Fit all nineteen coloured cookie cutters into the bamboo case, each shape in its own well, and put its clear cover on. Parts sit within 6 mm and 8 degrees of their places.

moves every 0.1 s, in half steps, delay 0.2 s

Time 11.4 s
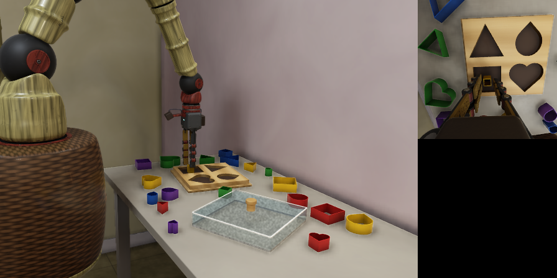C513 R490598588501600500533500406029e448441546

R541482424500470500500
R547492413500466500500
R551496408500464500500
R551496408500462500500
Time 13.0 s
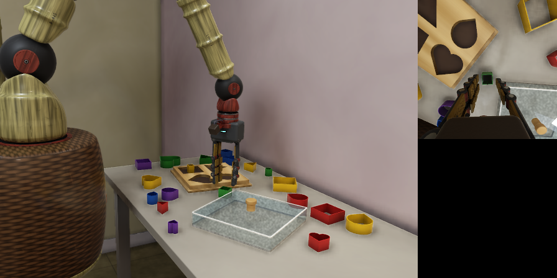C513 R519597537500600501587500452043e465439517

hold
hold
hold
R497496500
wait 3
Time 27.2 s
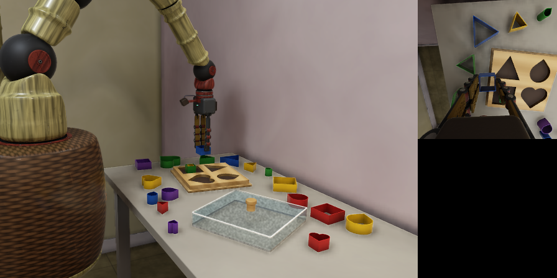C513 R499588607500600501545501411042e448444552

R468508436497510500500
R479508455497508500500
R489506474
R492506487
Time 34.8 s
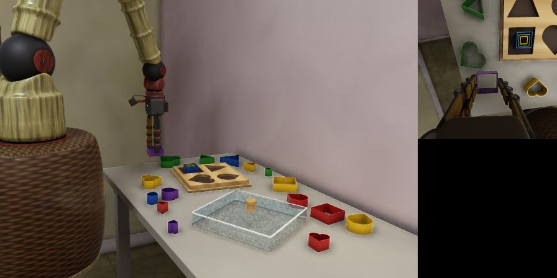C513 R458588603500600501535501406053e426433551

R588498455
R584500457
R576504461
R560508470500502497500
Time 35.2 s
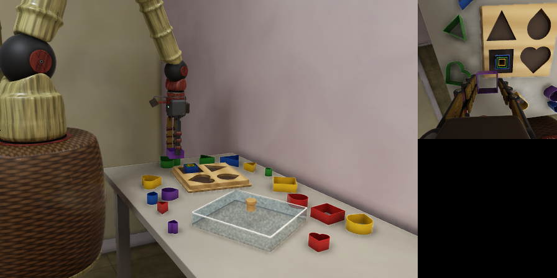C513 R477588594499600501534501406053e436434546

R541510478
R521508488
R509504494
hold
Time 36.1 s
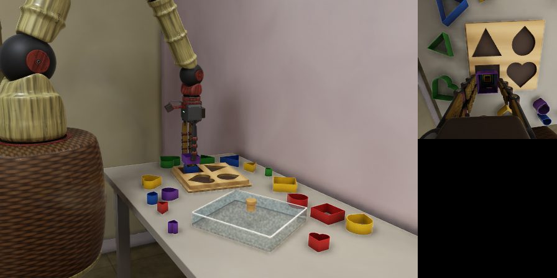C513 R489591589500600501533501406053e445437544

R498502496
R498510496
R500522497
R500526497
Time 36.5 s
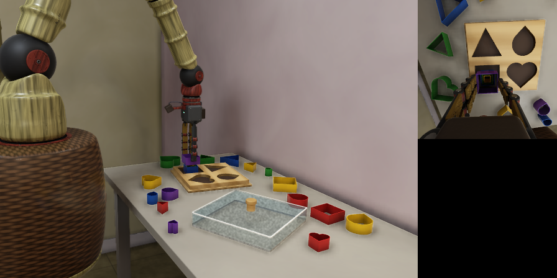C513 R489592588500600501533501406053e445438544

R500526497
R500522497501500498500
R498516496
R497508498500500500509
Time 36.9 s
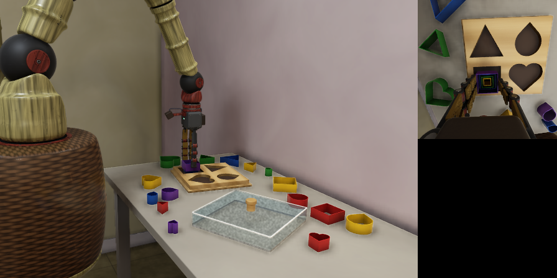C513 R490598589500600501533500406053e447441546

R498502499
hold
R500496497
hold
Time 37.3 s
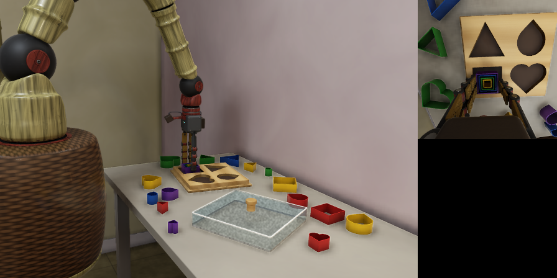C513 R489601589500600500533500406053e448443547

hold
hold
R500490497
R501482496501500498515
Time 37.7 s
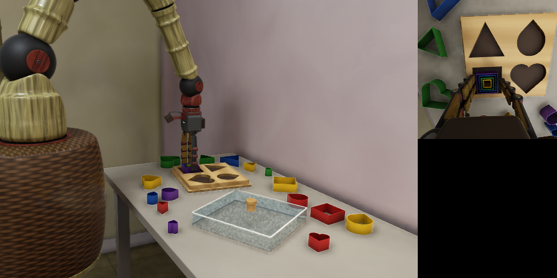C513 R489601589500600500533500406062e448443547

R505472494
R510466487
R527464473500498500500
R546468454499496502500
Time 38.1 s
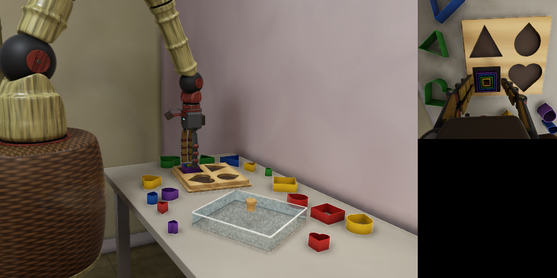C513 R490597588501600501533501406076e447441545

R565480439499496502500
R577490430500496500500
R580496425500496500500
R580496425500494500500
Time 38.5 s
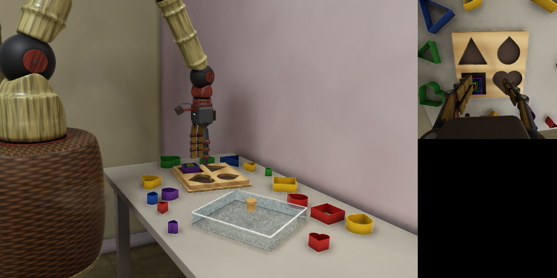C513 R501592578500600501536501407077e450438539

R580496425498494499500
R580496425500494497500
R579496424498494499500
R580496425498496499500
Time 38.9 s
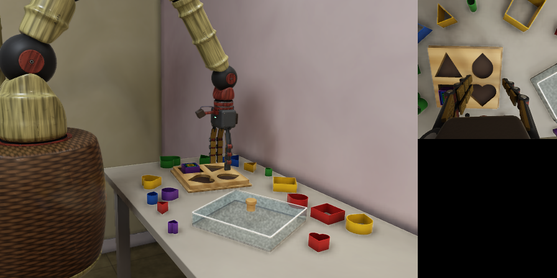C513 R518592562500600501539501408077e459440530

R582498426498496499500
R580498425498494499500
R580498425500494497500
R580496425501496498500
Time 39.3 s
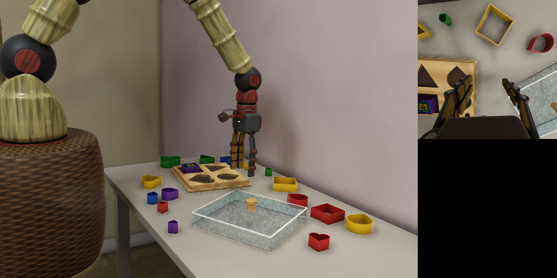C513 R536592546500600501543501410077e468444521

R580496425500496500500
R580496425498494499500
R581496428500494497500
R578498428500496497500
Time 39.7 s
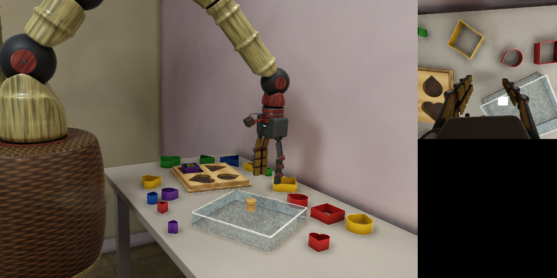C513 R553592530499600501546502411077e477449512

R579498427498496499500
R578498428498494499500
R577502430498494499500
R570508435500496497500
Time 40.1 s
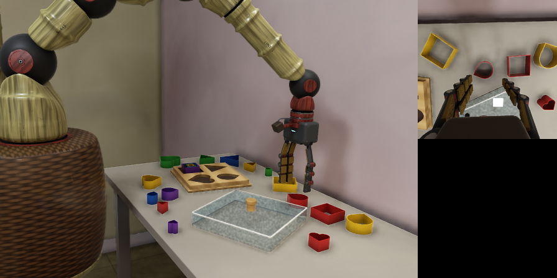C513 R570592514499600501550501413077e486458504

R558514446500496497500
R544514460
R524510478
R510506490
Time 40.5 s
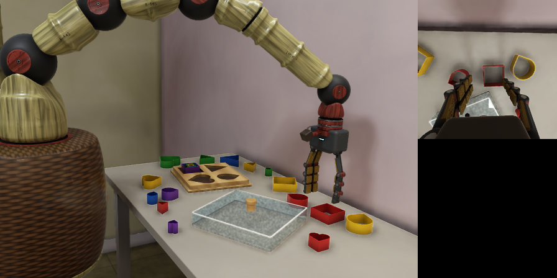C513 R585595501499600501553502415077e493469496

Re516516502
R497500500
hold
hold
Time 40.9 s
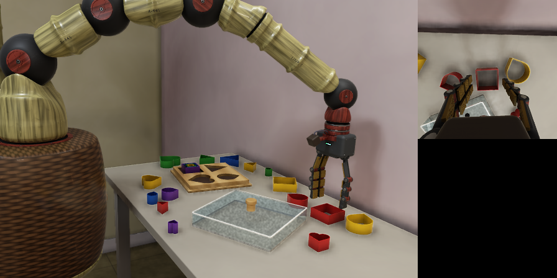C513 R587596499500600501553501415077e496474494

hold
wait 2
R494494501
R493494502
hold
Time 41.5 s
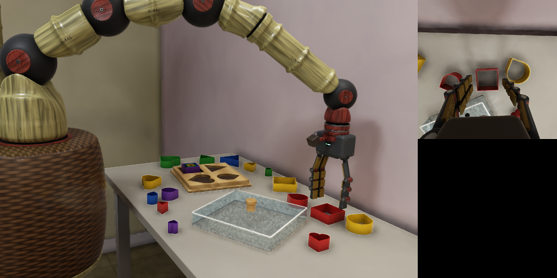C513 R587597499500600501553501415077e496473495

R496496502
hold
hold
R496504499
R496512499
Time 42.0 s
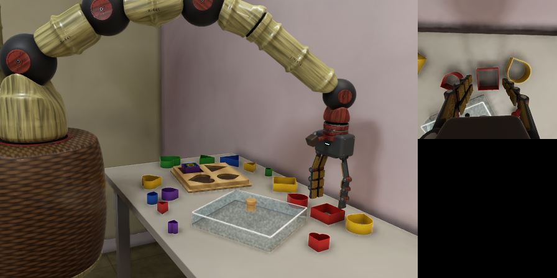C513 R587597499500600501553501415077e496473495

R496522499
R498524499
R497522500
R497512500
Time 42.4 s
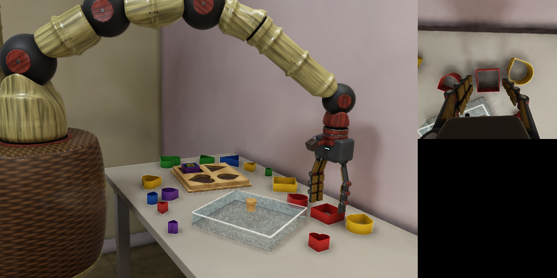C513 R587600499500600501553501415077e496475495

R497502500498498499500
hold
R494496501500500500500
R496496502500500500485
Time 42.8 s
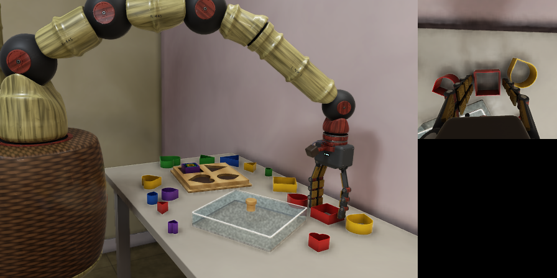C513 R587604499500600500554500416077e497478495

R497496500500500500500
hold
hold
hold
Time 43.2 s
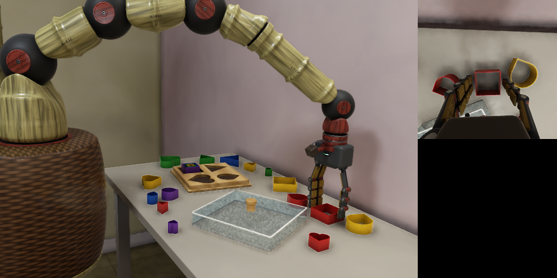C513 R587604499500600500553500416077e497478495

hold
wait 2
R497494500
R497486500
R497476500
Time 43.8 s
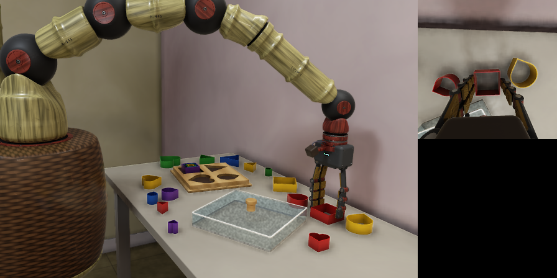C513 R587604499500600500553500415063e497478495

R494462501
R491450506
R479444519500502500500
R461448533
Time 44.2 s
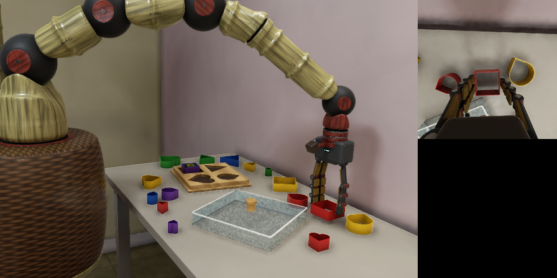C513 R587600499500600500553500415063e496475495

R439458552500504500500
R424470566500504500500
R417484573500506500500
R415492574
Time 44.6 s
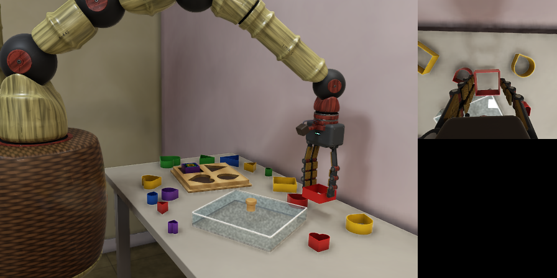C513 R580590505500600501552500415063e490463498

R414498576500504503500
R415496574500506503500
R415496574502506501500
R414496573502506501500
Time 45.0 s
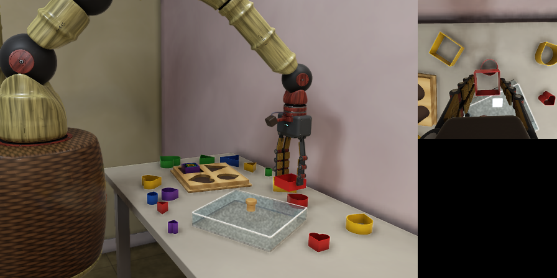C513 R562588521501600500549500413063e482452507

R413496575502506501500
R414496576
R415496574500504500500
R414496573499506502500
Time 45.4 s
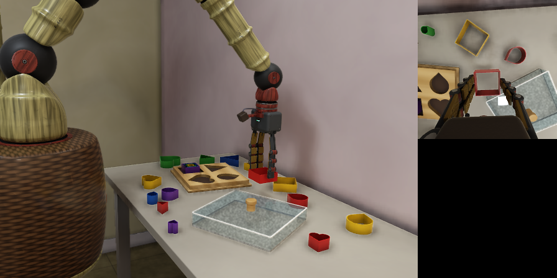C513 R545589537500600501545500411063e473444515

R415496574502506501500
R417496573502506501500
R417496573502506501500
R417496573502504501500
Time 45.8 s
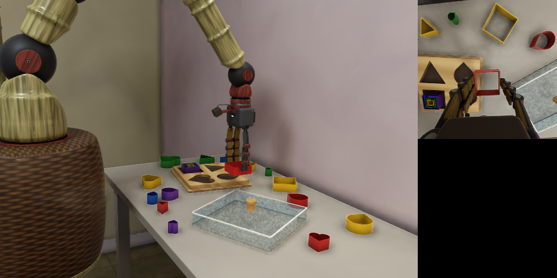C513 R527588554501600500541500409063e464440524

R417498573502504501500
R416498570500506503500
R419500569502506501500
R424504566502504501500
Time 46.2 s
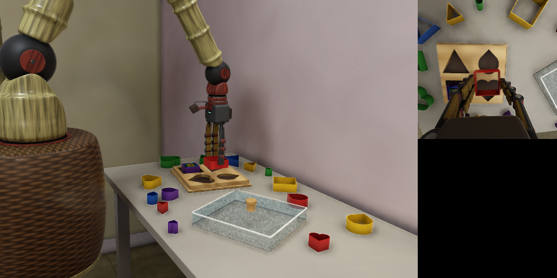C513 R509588570501600500538500407063e454437533

R434508556502504501500
R451508543
R468508526
R483504513
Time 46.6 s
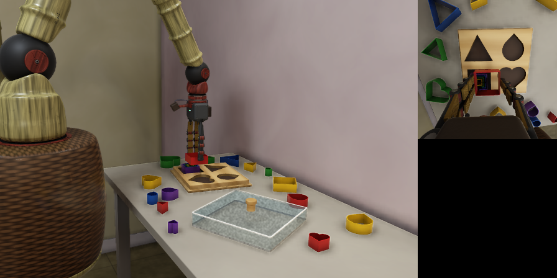C513 R494590585501600500534500406063e446436541

R493502502502502501500
hold
hold
hold
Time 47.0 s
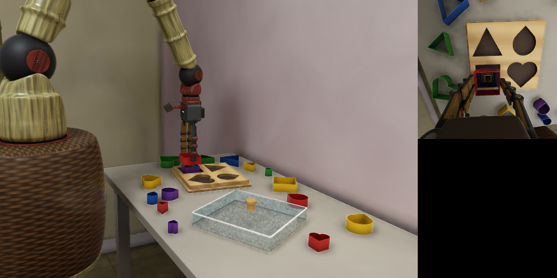C513 R489592589500600500533500406063e445437544

R498496499
hold
R501498496
hold
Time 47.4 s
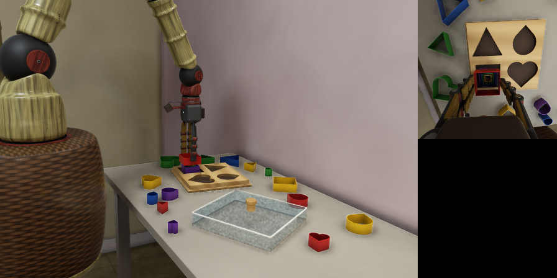C513 R489592589500600501533501406063e445437544

hold
R500496497
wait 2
R502502497
R502510497
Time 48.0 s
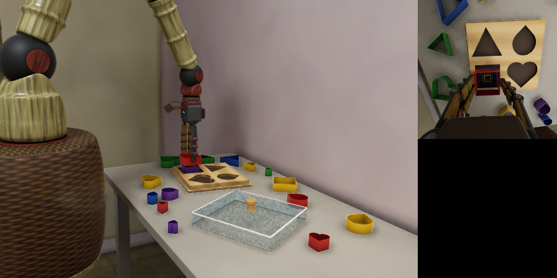C513 R489592589500600501533501406063e445437544

R502520497
R500526497
R500526497
R498522496
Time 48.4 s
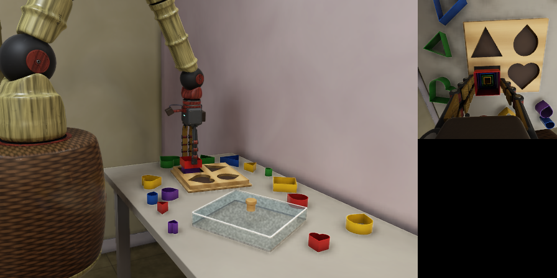C513 R490595589500600501533501406063e446439545

R500514497
R500508497502500501509
hold
hold
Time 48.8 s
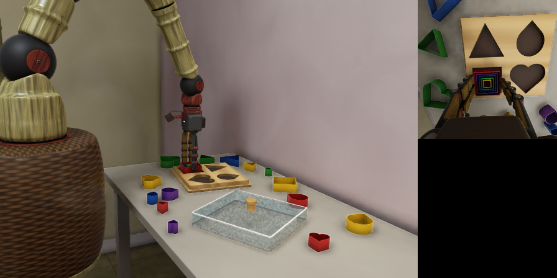C513 R490600589500600501533501406063e448443547

hold
hold
hold
hold
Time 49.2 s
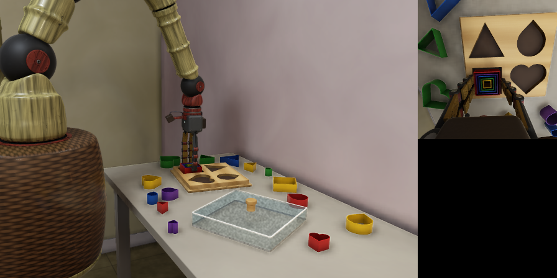C513 R490601589499600501533501406067e449443547

hold
Re508498513
R500490497
R500482497500500500515
R504470495
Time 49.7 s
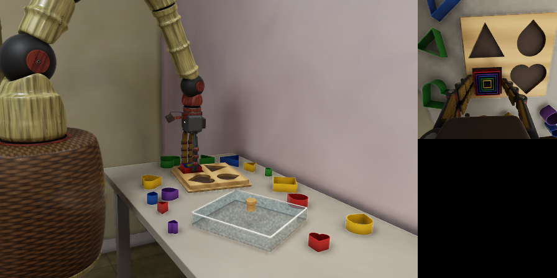C513 R490601588499600501533501406073e449443547

R513464492500502500500
R536464485500506500500
R559470477500510500500
R581480468500514500500
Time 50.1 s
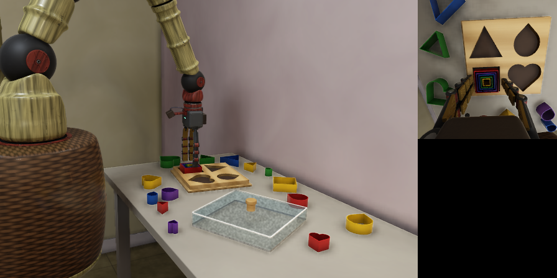C513 R491596588499600501533501405073e448440545

R595490463500516500500
R601494460498518499500
R600496459498518499500
R600496459500518497500
